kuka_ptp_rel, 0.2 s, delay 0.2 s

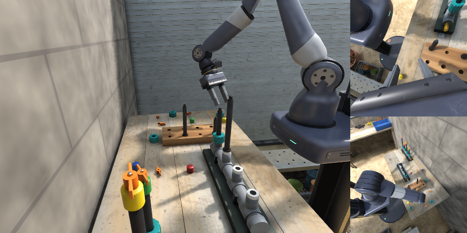R joints 33 38 92 14 81 19, 365 -135 127, -29 47 -84, 85 53 1, 52. Torso joints 514. Base. Camera 628 636 401, -7 -92 -39, -99 10 -4

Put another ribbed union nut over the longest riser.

PTP_REL {A1 2.95, A2 6.29, A3 -5.90, A4 -4.94, A5 3.12, A6 -5.77}
